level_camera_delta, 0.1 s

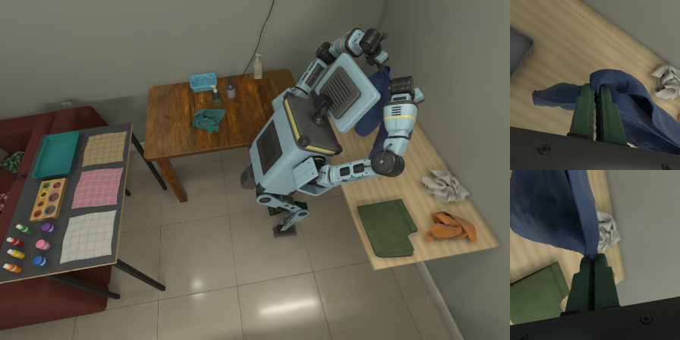R 666 882 870, 57 82 11, 81 -58 12, 3. L 616 881 1193, 57 81 11, 43 -18 -88, 5. Base. Camera 2207, -3 83 55, 100 4 0

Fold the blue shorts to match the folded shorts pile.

R500500500500500500497 L500500500500500500495 B500500500
